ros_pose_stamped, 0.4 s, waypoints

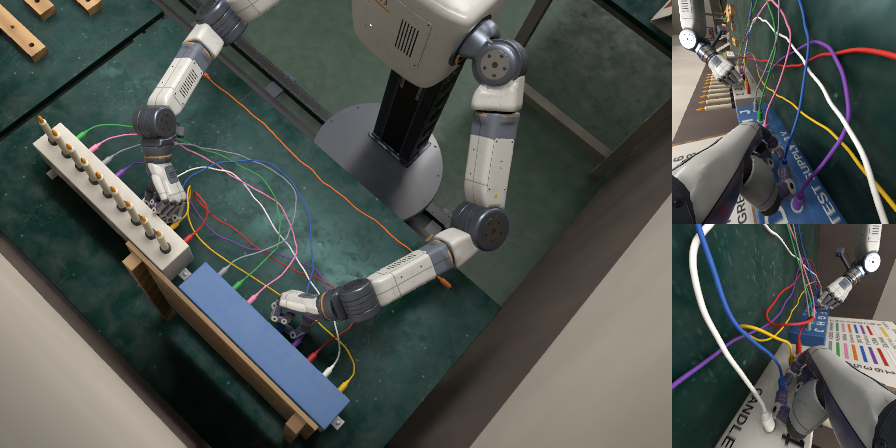R 730 -147 48, 75 3 -66, -9 99 -6, 1, tips 20 35 105, 18 58 108, 7 45 63, -10 43 56, -22 42 51. L 717 240 46, 74 4 -67, 5 99 12, 0, tips 18 -36 106, 19 -58 108, 6 -43 66, -10 -40 59, -21 -40 53. Base. Camera 933 434 1490, -31 -18 -93, -68 73 9
right_pose: {position: {x: 0.7304, y: -0.1469, z: 0.0476}, orientation: {x: -0.054, y: 0.909, z: -0.006, w: 0.412}}
right_gripper: {position: 0.0012}
right_thumb: {thumb_x: 0.0205, thumb_y: 0.0351, thumb_z: 0.1053}
right_index: {index_x: 0.0184, index_y: 0.0576, index_z: 0.1076}
right_middle: {middle_x: 0.0066, middle_y: 0.0449, middle_z: 0.0627}
right_ring: {ring_x: -0.0098, ring_y: 0.0429, ring_z: 0.0558}
right_little: {little_x: -0.0219, little_y: 0.0416, little_z: 0.0508}
left_pose: {position: {x: 0.7167, y: 0.2401, z: 0.0460}, orientation: {x: 0.046, y: 0.913, z: 0.044, w: 0.404}}
left_gripper: {position: 0.0001}
left_thumb: {thumb_x: 0.0184, thumb_y: -0.0355, thumb_z: 0.1056}
left_index: {index_x: 0.0189, index_y: -0.0580, index_z: 0.1081}
left_middle: {middle_x: 0.0064, middle_y: -0.0434, middle_z: 0.0665}
left_ring: {ring_x: -0.0097, ring_y: -0.0401, ring_z: 0.0587}
left_little: {little_x: -0.0213, little_y: -0.0402, little_z: 0.0530}
base: {forward: 0.0000, left: 0.0000, turn_left: 0.000}

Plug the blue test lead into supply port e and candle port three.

right_pose: {position: {x: 0.7401, y: -0.1488, z: 0.0457}, orientation: {x: -0.051, y: 0.910, z: -0.008, w: 0.412}}
right_gripper: {position: 0.0000}
right_thumb: {thumb_x: 0.0201, thumb_y: 0.0531, thumb_z: 0.0955}
right_index: {index_x: 0.0223, index_y: 0.0404, index_z: 0.0972}
right_middle: {middle_x: 0.0066, middle_y: 0.0442, middle_z: 0.0633}
right_ring: {ring_x: -0.0099, ring_y: 0.0425, ring_z: 0.0558}
right_little: {little_x: -0.0213, little_y: 0.0408, little_z: 0.0516}
left_pose: {position: {x: 0.7223, y: 0.2394, z: 0.0457}, orientation: {x: 0.062, y: 0.910, z: 0.038, w: 0.409}}
left_gripper: {position: 0.0005}
left_thumb: {thumb_x: 0.0201, thumb_y: -0.0518, thumb_z: 0.0956}
left_index: {index_x: 0.0214, index_y: -0.0422, index_z: 0.0977}
left_middle: {middle_x: 0.0065, middle_y: -0.0444, middle_z: 0.0630}
left_ring: {ring_x: -0.0097, ring_y: -0.0415, ring_z: 0.0566}
left_little: {little_x: -0.0212, little_y: -0.0411, little_z: 0.0518}
